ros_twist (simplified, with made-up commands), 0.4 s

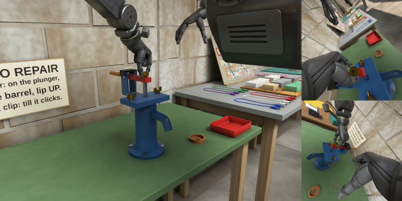R 457 -140 392, 0 1 -100, 66 75 0, 81, tips 13 -10 103, 18 89 104, 3 90 105, -11 90 102, -24 88 86. L 479 54 293, 0 1 -100, -45 89 1, 13, tips 14 -22 104, 13 -58 105, 6 -37 54, -8 -34 49, -18 -34 44. Base. Camera -193 462 414, 81 -52 -27, -55 -84 -2

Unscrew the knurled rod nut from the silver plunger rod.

right_twist: {linear: {x: 0.000, y: 0.000, z: 0.000}, angular: {x: 0.00, y: 0.00, z: 0.00}}
right_gripper: {position: 0.081}
right_thumb: {thumb_x: 0.000, thumb_y: 0.000, thumb_z: 0.000}
right_index: {index_x: 0.000, index_y: 0.000, index_z: 0.000}
right_middle: {middle_x: 0.000, middle_y: 0.000, middle_z: 0.000}
right_ring: {ring_x: 0.000, ring_y: 0.000, ring_z: 0.000}
right_little: {little_x: 0.000, little_y: 0.000, little_z: 0.000}
left_twist: {linear: {x: 0.000, y: -0.001, z: 0.001}, angular: {x: -0.02, y: 0.00, z: 1.39}}
left_gripper: {position: 0.000}
left_thumb: {thumb_x: 0.000, thumb_y: 0.000, thumb_z: 0.000}
left_index: {index_x: 0.000, index_y: 0.000, index_z: 0.000}
left_middle: {middle_x: 0.000, middle_y: 0.000, middle_z: 0.000}
left_ring: {ring_x: -0.001, ring_y: -0.002, ring_z: -0.002}
left_little: {little_x: 0.000, little_y: 0.000, little_z: 0.000}
cmd_vel: {linear: {x: 0.000, y: 0.000}, angular: {z: 0.000}}
